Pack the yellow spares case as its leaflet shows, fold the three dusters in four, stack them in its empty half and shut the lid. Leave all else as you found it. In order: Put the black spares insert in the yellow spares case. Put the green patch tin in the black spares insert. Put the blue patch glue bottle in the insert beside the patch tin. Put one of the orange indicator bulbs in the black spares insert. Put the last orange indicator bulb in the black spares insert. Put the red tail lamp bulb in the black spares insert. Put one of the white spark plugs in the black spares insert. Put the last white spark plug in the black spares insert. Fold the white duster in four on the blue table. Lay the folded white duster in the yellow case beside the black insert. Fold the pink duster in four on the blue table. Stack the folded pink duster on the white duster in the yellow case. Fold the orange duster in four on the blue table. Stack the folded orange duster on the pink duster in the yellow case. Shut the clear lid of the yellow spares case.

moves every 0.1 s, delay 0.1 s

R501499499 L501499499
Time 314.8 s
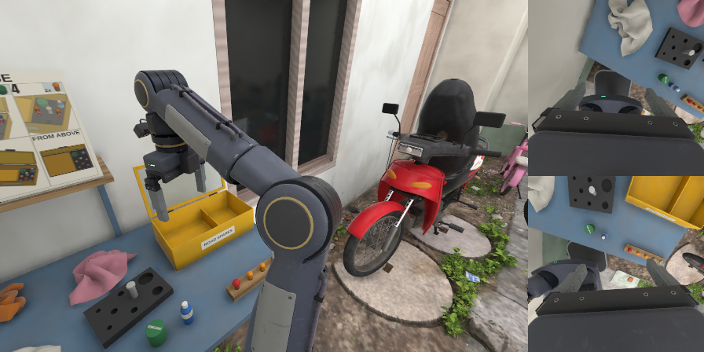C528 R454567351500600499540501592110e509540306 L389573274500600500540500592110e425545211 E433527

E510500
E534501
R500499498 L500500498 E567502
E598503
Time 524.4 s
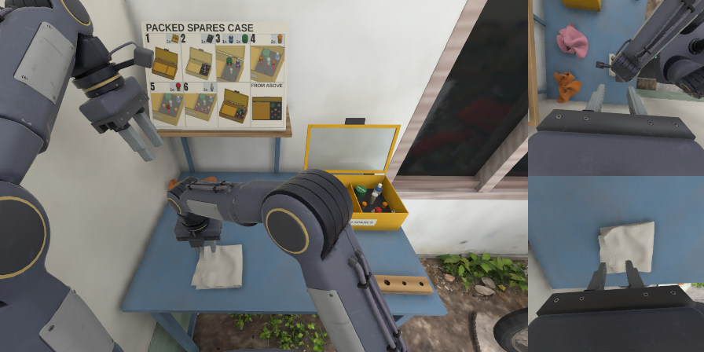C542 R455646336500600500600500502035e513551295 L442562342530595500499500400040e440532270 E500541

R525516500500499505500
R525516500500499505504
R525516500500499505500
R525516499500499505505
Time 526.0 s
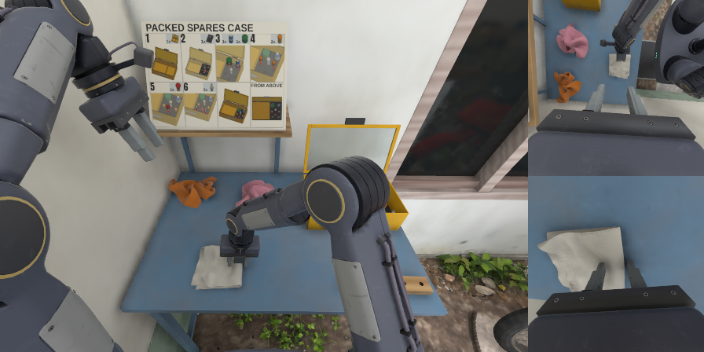C542 R476669336486599499599514505040e526553304 L442562342530595500499500400040e440532270 E500541

hold
hold
R499501499500500501495
R498501499500500501491
R498501499
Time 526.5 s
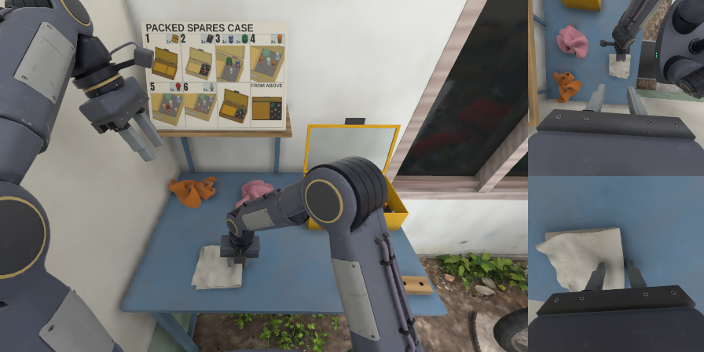C542 R476669337486599499599514505040e526553304 L442562342530595500499500400040e439532270 E500541

R497501499500500500485
R495501499
R496500498500499501493
R497500498
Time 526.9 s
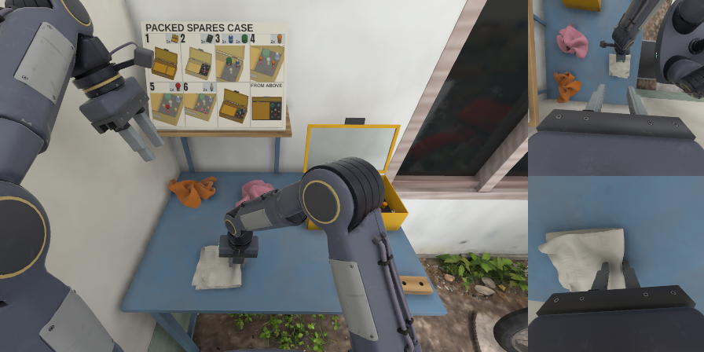C542 R475669337487599499599514505019e525553304 L442562342530596500499500400040e440532270 E500541

R498500499500500500495
R498499499
R499500499500500500493
R498500499500500501493
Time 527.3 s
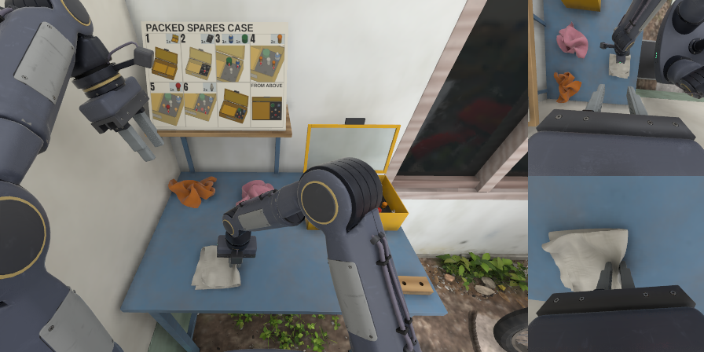C542 R474669337486599499599514506010e524553304 L442562342530595500499500400040e440532270 E500541

R497502499
hold
hold
hold
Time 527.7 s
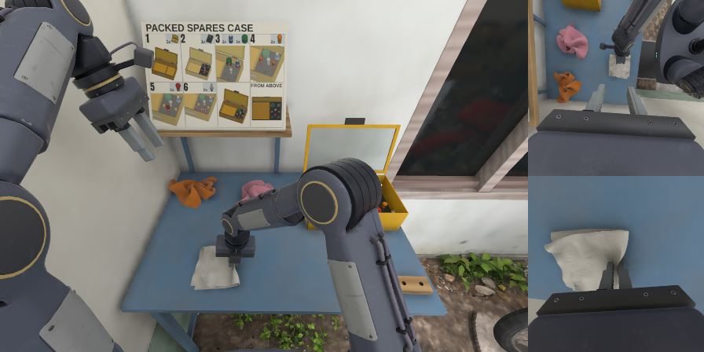C542 R473669337485599499599515506008e524554304 L442562342530596500499500400040e439532270 E500541

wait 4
R500499498500500499500
R500497498500500498500
R499493499500500498500
R499490499501501498500
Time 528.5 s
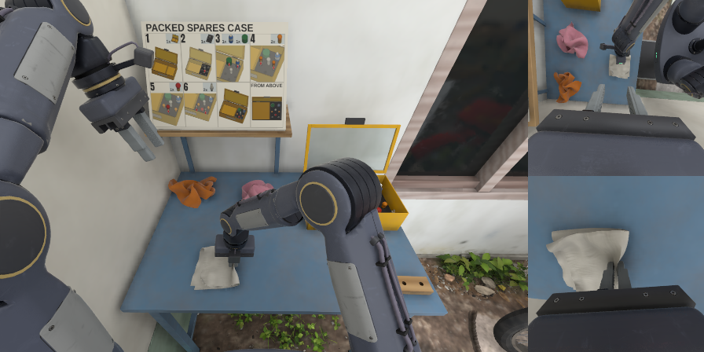C542 R473667336487599499599513506005e523553303 L442562342530595500499500400040e440532270 E500541

R499488499501501497500 L500499499
R499488499500500497495
R499488500500500497500
R499487500 L501499499
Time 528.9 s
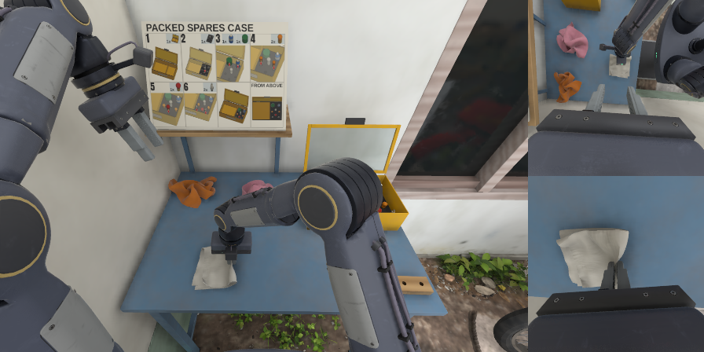C542 R472662336492600499600508505004e522551300 L442562343530595500499500400040e440532270 E500541

R499485500501500498500
R499483499500500498500
R498481499500500498500
R498481500500500498500
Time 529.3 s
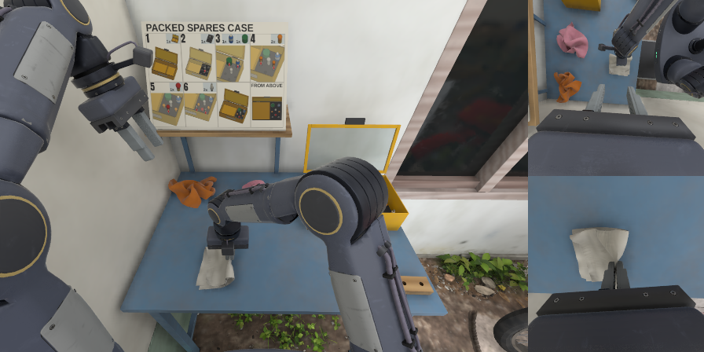C542 R471655336494600499600506505003e522548297 L442562343530595500499500400040e440532270 E500541

R499481500500501497500
R499482500
R498482500500500498500
R498482500501500498500
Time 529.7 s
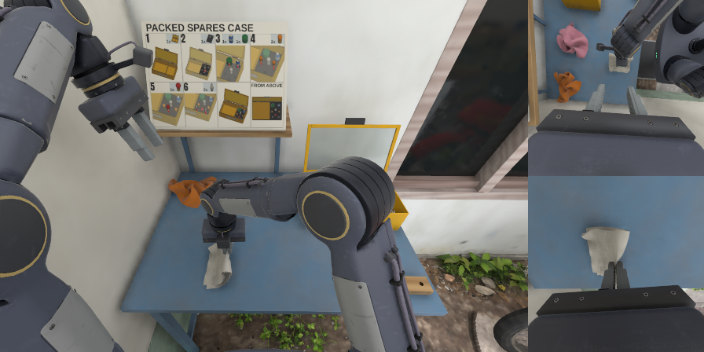C542 R470647337498600499600502504003e522547294 L442562343530595500499500400040e440532270 E500541

R498482500501500498500
R500481501500500498500 L502500499500500500504
R509483507500501498500 L503505500
R518484514 L505510501500500498508
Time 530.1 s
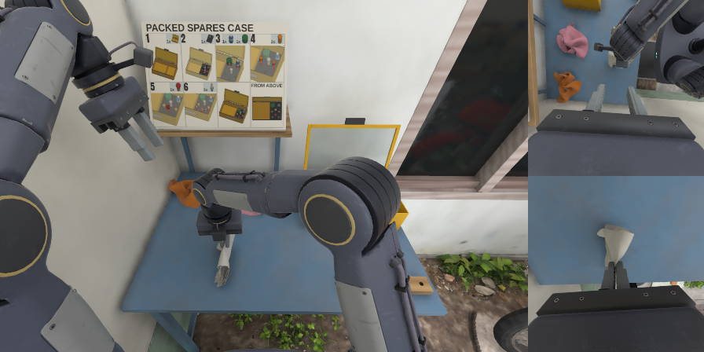C542 R471639338501600500600499504003e523545292 L442563343530595500499500400040e440532270 E500541

R522485518500501500500 L507512501500500497500
R521485517500502500500 L507512501500500498512e502499498
R522485517500502500500 L506513500500500498500e502499498
R522485517 L506512500500500497504e500499498
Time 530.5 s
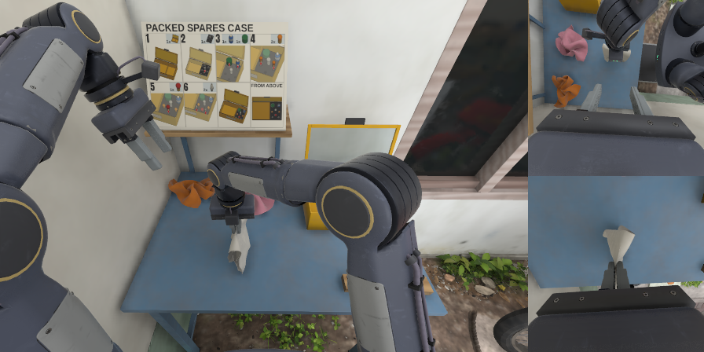C542 R480633346501600500600499502003e529544293 L445569344533594499499499400052e440531269 E500541

R521485517500501500500 L506512501501500497500e499500499
R521485516500502500500 L506512502501500498504
R522484517 L506512501500500498500
R521485517500501500500 L507513501500499497500
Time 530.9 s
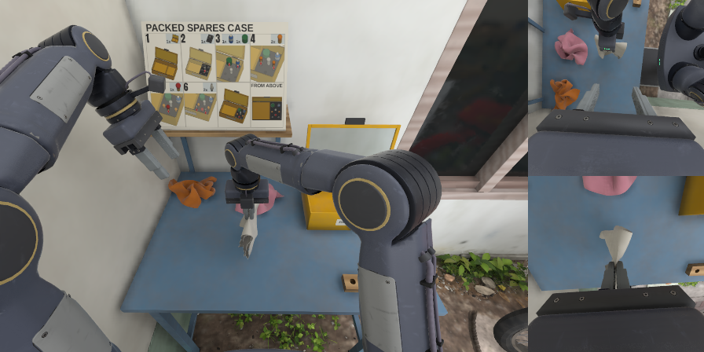C542 R489626354500600500600500500003e534543295 L447575345537593500499500400060e439531268 E500541

R521491517 L509519505501497496500
R521497516 L512524509501495495505
R520499516 L514525510501494495500
R520500515 L513525510501494495503
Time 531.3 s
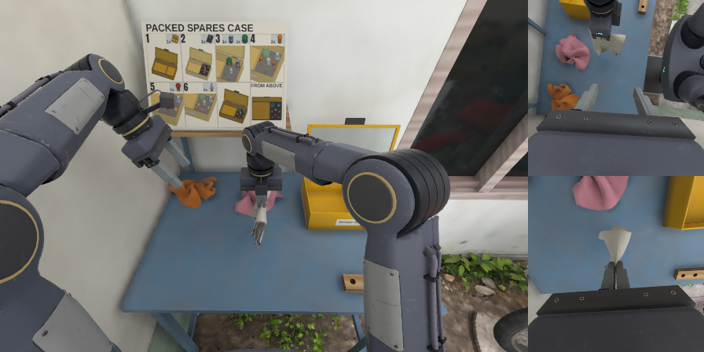C542 R498624362500600500600500499003e538545297 L452585348544590503506501400065e439531269 E500541

R521500516 L513526510501494495500
R520499516 L514526510501494495503e508501508
R520499516 L514526511501493495500e509501509
R521499515 L514526511502493495500e507502510
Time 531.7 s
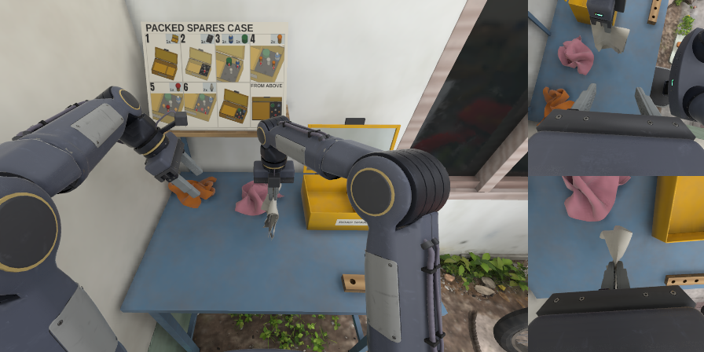C542 R507624369500600499600500499003e541547301 L458597353550586508515501401071e442532272 E500541

R521499515 L513526510502494495500
R520499515 L513525510501494495505
R521500516 L513526511501494495500
R520500516 L513525510501494495503
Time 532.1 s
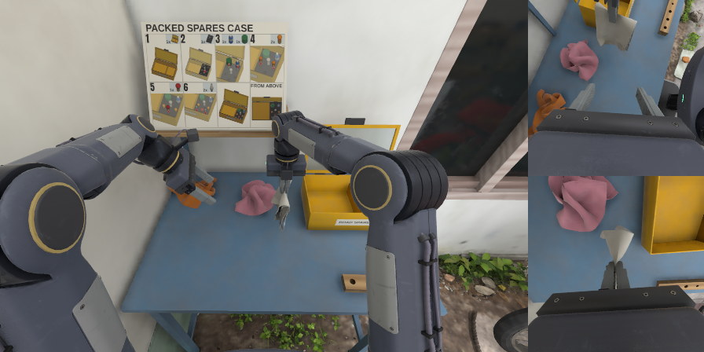C542 R516624376500600500600500500003e543550305 L463609359556582515524501403076e444534277 E500541

R521499516 L513525510501494495500
R519499515 L512524510502494495500
R514499511 L509519508501495496500e507505513
R510499507 L506513504501497497500
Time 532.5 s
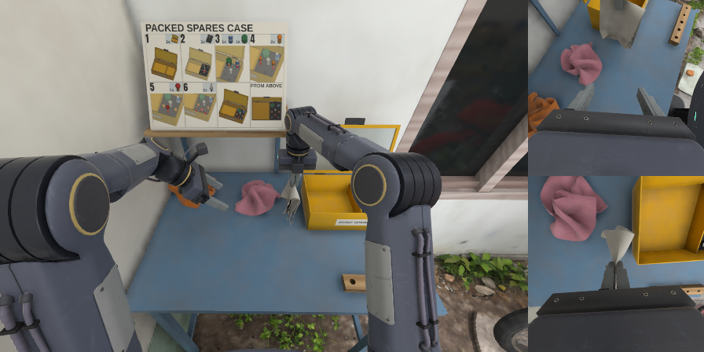C542 R524624383500600499600500500003e545553308 L468619363560577521533500406079e446536283 E500541

R505499503 L504505501
L501500499500499500500
hold
L500499499
